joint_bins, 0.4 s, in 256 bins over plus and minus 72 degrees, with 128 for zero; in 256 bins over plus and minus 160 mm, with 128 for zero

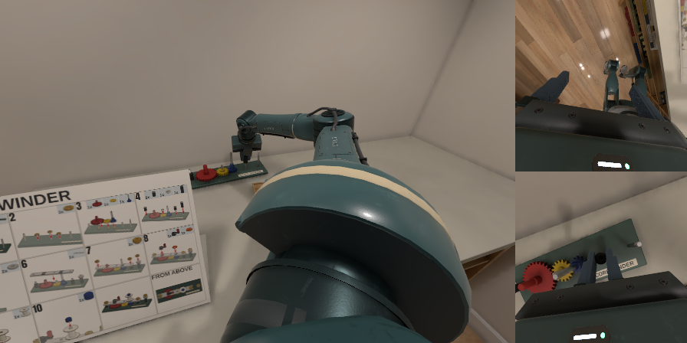R joints 80 87 -91 70 -103 59 43, 412 -718 73, 26 -34 -90, -82 -58 -1, 18. L joints -3 124 33 118 -47 96 -138, 306 294 338, 0 0 -100, 0 -100 0, 110. Torso joints 347. Base. Head -66 34. Camera 66 -81 493, 34 -75 -56, -91 -41 0

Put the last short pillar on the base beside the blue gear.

122 125 125 124 131 120 129 21 128 128 128 128 128 128 128 255 128 128 128 128 128 128
